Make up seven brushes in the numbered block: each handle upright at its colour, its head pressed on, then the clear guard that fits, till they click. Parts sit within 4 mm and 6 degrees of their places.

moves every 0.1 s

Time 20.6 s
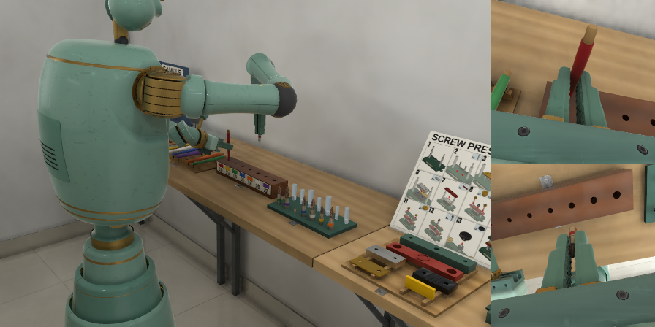C519 R510618655501600500562500422007e520575584 L485642689573537557562500421009e391615707

L499506499
L499506500
L500505500
L500505500
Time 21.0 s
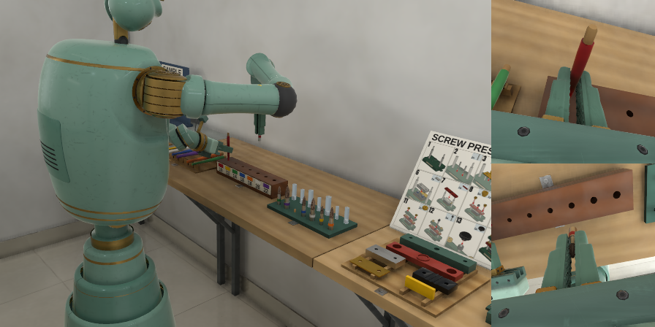C519 R510618655501600500562500422007e520575584 L485644689573537557562500421009e391615706

hold
hold
L500500500500500500511
hold
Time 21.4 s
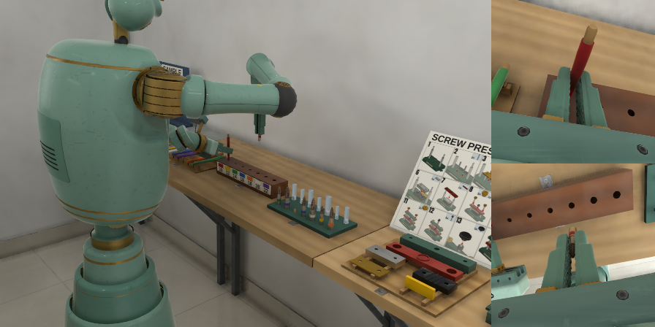C519 R510618655501600501562500422007e520575584 L485645689573537557562500421018e391615706

hold
hold
R499499500 L499499499
R495500506 L497499497e501498501
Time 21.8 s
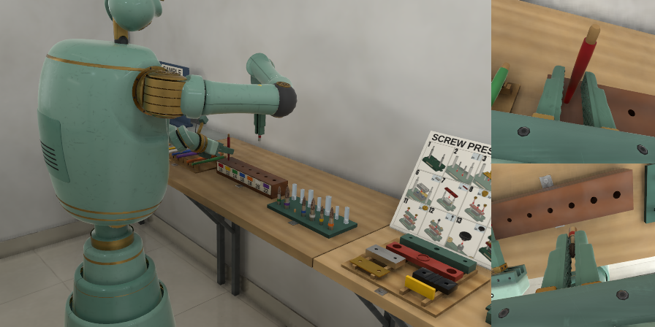C519 R510618656501600501562500422007e520575585 L485645689573537557562500421020e391616706

R489500513 L495499496
R480500524 L490497493
R472499534 L485496490
R465499541 L481495492
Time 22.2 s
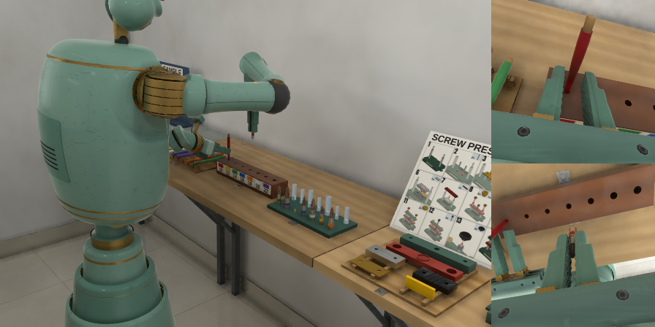C519 R502619665500600500562500422007e515574594 L481644686573537557562500421020e389616706

R463499544 L480495499
R464499544501500500500 L479494512
R466499542 L478494524
R473499532 L481495525
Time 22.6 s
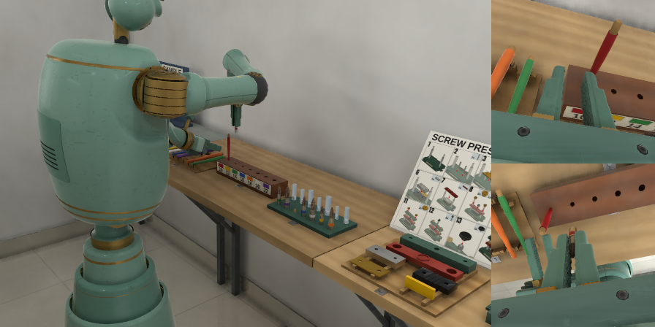C519 R488619683500600499562500422007e500572612 L472642691573537557562500421020e381613710

R482499521 L487496519
R492499510 L495497509
L499498503
R499500500
